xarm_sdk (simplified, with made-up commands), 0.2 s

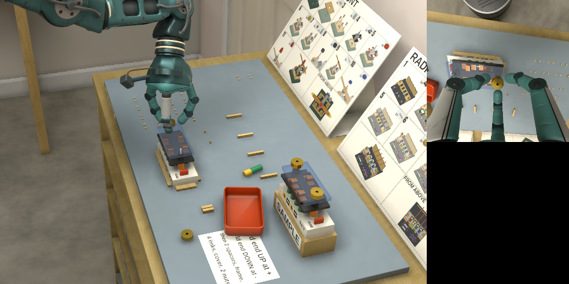R 547 -91 940, 0 0 -100, 76 65 0, 32, tips 0 -25 152, 21 12 152, -21 12 153. Base. Camera -174 -954 1737, 56 57 -61, 72 -69 2
arm.set_servo_cartesian([546.7, -90.8, 940.1, 179.8, -0.1, 130.7])
arm.set_gripper_position(185)
arm.move_thumb(0.0, -24.6, 152.0)
arm.move_index(20.9, 12.1, 152.2)
arm.move_middle(-21.2, 12.2, 152.6)
base.move(0.0, 0.0, 0.0)

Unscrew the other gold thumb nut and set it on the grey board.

arm.set_servo_cartesian([546.4, -90.4, 940.4, 179.8, -0.2, 131.0])
arm.set_gripper_position(174)
arm.move_thumb(0.0, -23.6, 152.0)
arm.move_index(19.9, 11.1, 152.2)
arm.move_middle(-19.2, 11.3, 152.6)
